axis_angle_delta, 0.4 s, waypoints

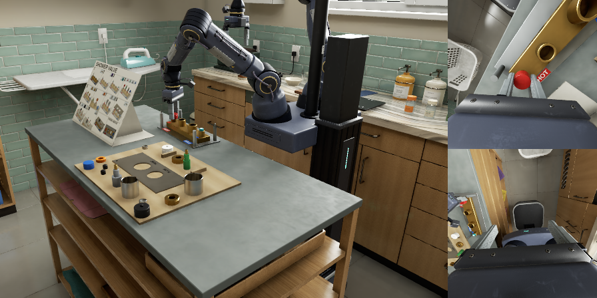R 371 70 346, 0 0 -100, 0 -100 0, 110. L 409 397 59, 0 -1 -100, -48 87 -1, 34. Base. Camera -947 1272 563, 70 -60 -38, -65 -76 1

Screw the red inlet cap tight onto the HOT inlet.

right position: 0.0 0.0 0.0; rotation: 0.99 0.15 -0.04 0.1
left position: 0.0 0.0 0.0; rotation: -0.06 0.05 -1.00 1.1; gripper: 4.9
base: 0.0 0.0 0.0
